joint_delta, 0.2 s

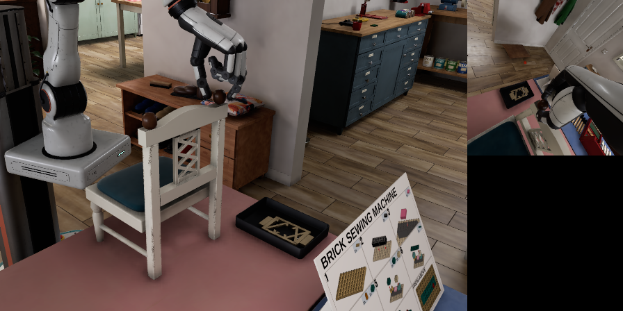R joints 26 9 78 3 76 -66, 636 -173 1148, 1 -1 -100, 98 22 1, 18, tips 19 38 176, 25 93 178, 9 63 105, -14 57 94, -30 56 84. Torso joints 410. Base. Camera 955 -1099 1460, -26 86 -44, 95 31 5

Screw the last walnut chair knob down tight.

R500500500500500500491t483508500i516492500m500500500r500500500l501500499
